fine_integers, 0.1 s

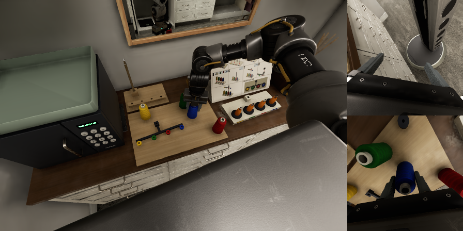R 492 -290 997, 0 0 -100, -52 -85 0, 48. L 124 202 909, -9 -66 -75, -57 65 -51, 110. Base. Head -22 57. Camera 116 -26 1619, 50 -20 -84, -37 -93 0
49249,-28972,99710,30228,-8540,-9,4789,12361,20163,90933,7661,-25791,9394,11000,0,0,0,-3831,9974

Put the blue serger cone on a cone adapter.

48836,-32202,102827,30247,-8543,-27,3791,12285,20164,90962,7659,-25798,9396,11000,1,-1,2,-3813,9972
